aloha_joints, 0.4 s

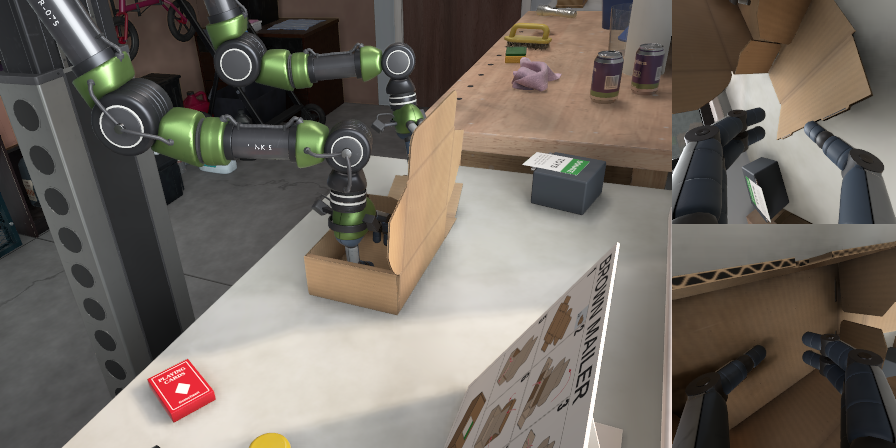R joints -18 15 71 -7 -90 -61, 535 -15 33, 10 51 -85, 15 84 52, 39, tips 0 -29 145, 12 28 146, -12 28 146. L joints 18 4 89 9 -88 -66, 552 257 86, 52 -57 -64, -42 49 -77, 43, tips 0 31 146, 12 -29 146, -12 -28 146. Torso joints 735. Base. Camera 883 -859 607, -39 78 -49, 91 40 -8
[0.317, 0.067, 1.549, 0.155, -1.529, -1.161, 0.34, 0.000, 0.031, 0.146, 0.012, -0.029, 0.146, -0.012, -0.028, 0.146, -0.321, 0.256, 1.238, -0.129, -1.565, -1.061, 0.31, 0.000, -0.029, 0.145, 0.012, 0.028, 0.146, -0.012, 0.028, 0.146, 0.735, 0.000, 0.000, 0.000]

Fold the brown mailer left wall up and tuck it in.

[0.279, 0.055, 1.705, 0.312, -1.657, -1.248, 0.43, 0.000, 0.038, 0.145, 0.012, -0.035, 0.146, -0.012, -0.035, 0.146, -0.316, 0.257, 1.202, -0.120, -1.528, -1.066, 0.52, 0.000, -0.055, 0.147, 0.012, 0.028, 0.146, -0.012, 0.028, 0.146, 0.734, 0.000, 0.000, 0.000]
